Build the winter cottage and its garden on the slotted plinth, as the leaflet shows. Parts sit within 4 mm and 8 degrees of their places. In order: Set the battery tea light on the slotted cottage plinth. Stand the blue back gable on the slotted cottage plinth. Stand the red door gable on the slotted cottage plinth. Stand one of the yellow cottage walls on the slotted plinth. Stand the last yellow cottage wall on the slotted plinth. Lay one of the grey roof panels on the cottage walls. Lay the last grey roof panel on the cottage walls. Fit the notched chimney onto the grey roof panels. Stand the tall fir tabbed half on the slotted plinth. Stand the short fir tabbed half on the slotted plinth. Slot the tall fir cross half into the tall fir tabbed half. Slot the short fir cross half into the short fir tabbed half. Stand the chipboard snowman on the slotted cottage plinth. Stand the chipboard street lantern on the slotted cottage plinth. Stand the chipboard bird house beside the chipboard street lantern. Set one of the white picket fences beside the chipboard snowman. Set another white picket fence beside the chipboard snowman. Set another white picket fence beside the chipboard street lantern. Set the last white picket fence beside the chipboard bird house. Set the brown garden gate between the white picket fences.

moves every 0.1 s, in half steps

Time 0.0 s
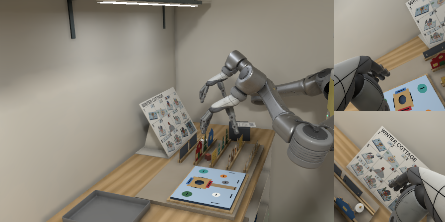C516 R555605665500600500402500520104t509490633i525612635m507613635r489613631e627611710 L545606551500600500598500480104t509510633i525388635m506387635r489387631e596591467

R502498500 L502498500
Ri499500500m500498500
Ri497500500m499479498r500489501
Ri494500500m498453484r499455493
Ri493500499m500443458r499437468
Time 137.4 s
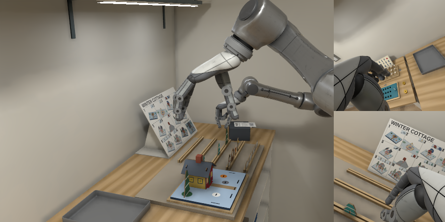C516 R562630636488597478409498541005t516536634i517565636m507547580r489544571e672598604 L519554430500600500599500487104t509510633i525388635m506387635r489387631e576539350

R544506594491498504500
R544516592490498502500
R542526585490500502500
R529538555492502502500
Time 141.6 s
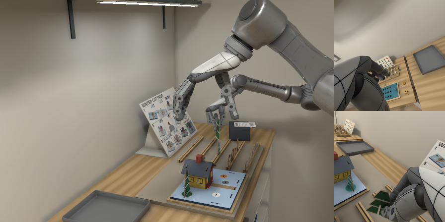C516 R549625609502594465400499490000t517540635i518555635m507547572r489545564e658592610 L519554431500600500599500487104t509510633i525388635m506387635r489387631e576539350

R453462404498470500500
R453462404499470502500
R454462406499470502500e425498487
R456464406499468502500e420498482
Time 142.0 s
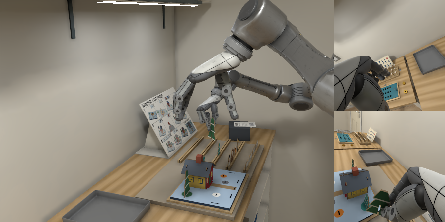C516 R539617589509594466405498469000t517540635i518555635m507547572r489545564e645590608 L519554430500600500599500487104t509510633i525388635m506387635r489387631e576539350

R455466404499468502500
R453466404500470502500
R453468404500470500500
R453470404498470500500
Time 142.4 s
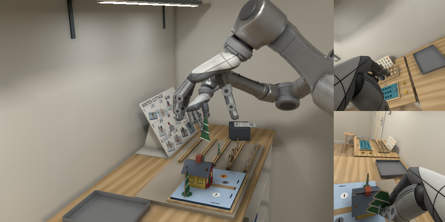C516 R529611569516594469415498448000t517540635i518555635m507547572r489545564e627588604 L519554430500600500599500487104t509510633i525388635m506387635r489387631e576539350

R453474404499470502500
R454476400499470502500
R455482402500470502500
R453488402500470502500
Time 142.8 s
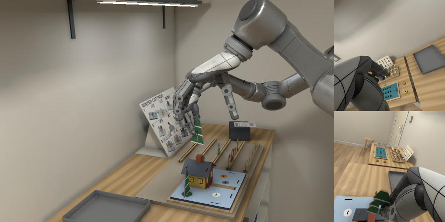C516 R520607551522594472427497432000t517540635i518555635m507547572r489545564e609585595 L519554430500600500599500487104t509510633i525388635m506387635r489387631e576539350

R453496402499470502500
R455508402499470502500
R459532411500472502500
R466554426500472502500
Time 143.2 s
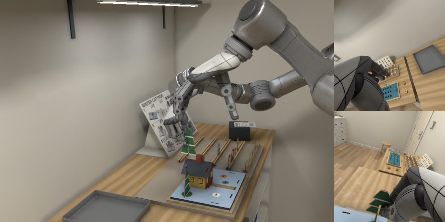C516 R509612529527594478446496416000t517540635i518555635m507547572r489545564e592581580 L519554430500600500599500487104t509510633i525388635m506387635r489387631e576539350

R479562454499476502500
R491558479499484502500
R501536496500492502500
hold
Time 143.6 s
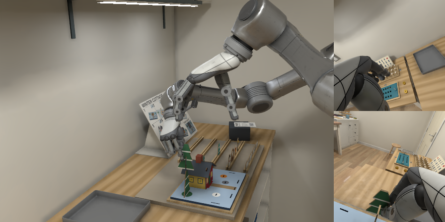C516 R507622524529594481456496410000t517540635i518555635m507547572r489545564e587580571 L519554430500600500599500487104t509510633i525388635m506387635r489387631e576539350

hold
hold
hold
hold
R503498503
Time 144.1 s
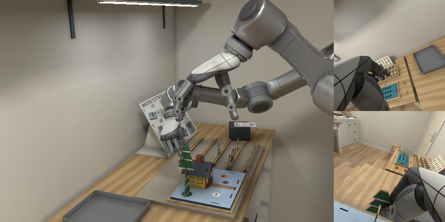C516 R507622524529594481456496410000t517540635i518555635m507547572r489545564e587580571 L519554430500600500599500487104t509510633i525388635m506387635r489387631e576539350

hold
hold
hold
R502500501503504497500
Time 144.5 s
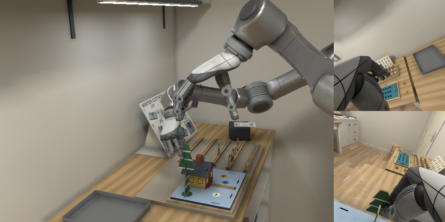C516 R507622525529594481455496411000t517540635i518555635m507547572r489545564e587580572 L519554430500600500599500487104t509510633i525388635m506387635r489387631e576539350

R502502500507508494500
R501502498509508494500
R500502498507508494500
R502500500503506497500
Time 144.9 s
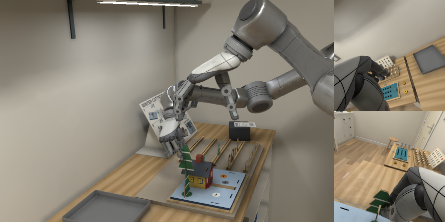C516 R506622524532593484450503413000t517540635i518555635m507547572r489545564e586580571 L519554430500600500599500487104t509510633i525388635m506387635r489387631e576539350

R502500501502502500500
hold
hold
hold
R504500499500498500500
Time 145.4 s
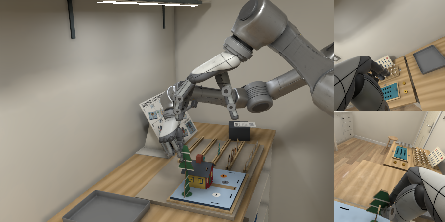C516 R506623524532593485450503413000t517540635i518555635m507547572r489545564e586580571 L519554430500600500599500487104t509510633i525388635m506387635r489387631e576539350

R504504499
R504506501
R504506501
R502508501
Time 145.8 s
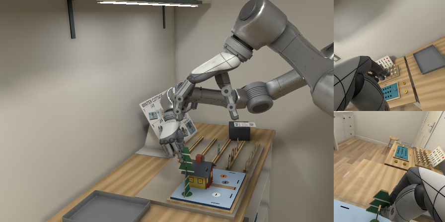C516 R507624524532593485451503413000t517540635i518555635m507547572r489545564e586580570 L519554430500600500599500487104t509510633i525388635m506387635r489387631e576539350

hold
hold
hold
R504510499
R504522499500502500500
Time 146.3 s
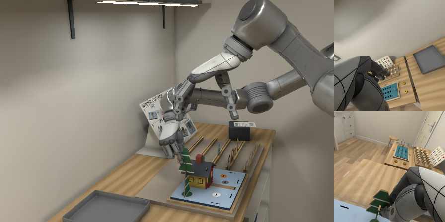C516 R506625524532593485451503413000t517540635i518555635m507547572r489545564e586581570 L519554430500600500599500487104t509510633i525388635m506387635r489387631e576539350

R504528501
R502528501
R502528501
R504526501
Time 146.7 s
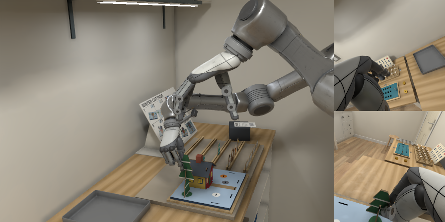C516 R506632524533593485450503414000t517540635i518555635m507547572r489545564e587582568 L519554430500600500599500487104t509510633i525388635m506387635r489387631e576539350

R504520501
R504514501
R502510500
R502508500
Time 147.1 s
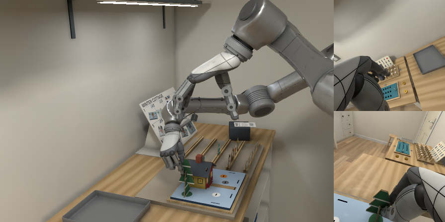C516 R507636524532593485450503413000t517540635i518555635m507547572r489545564e587583567 L519554430500600500599500487104t509510633i525388635m506387635r489387631e576539350

R502504501
hold
hold
hold
hold
